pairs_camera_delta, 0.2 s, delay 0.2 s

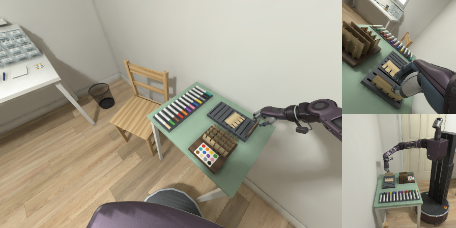R 411 42 575, -7 59 80, -69 -61 39, 12, tips 12 27 105, 20 51 105, 6 52 105, -8 34 55, -18 33 50. Base. Camera 570, 0 -61 -79

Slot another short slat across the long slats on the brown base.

position x=+0 y=+12 z=+15 rotation rx=+0.0 ry=-0.4 rz=-0.3 grip=-11 thumb thumb_x=+0 thumb_y=+5 thumb_z=+0 index index_x=+0 index_y=-6 index_z=+0 middle middle_x=+0 middle_y=-4 middle_z=+0 ring ring_x=+0 ring_y=+0 ring_z=+0 little little_x=+0 little_y=+0 little_z=+0 | base forward=+0 left=+0 turn_left=+0.0
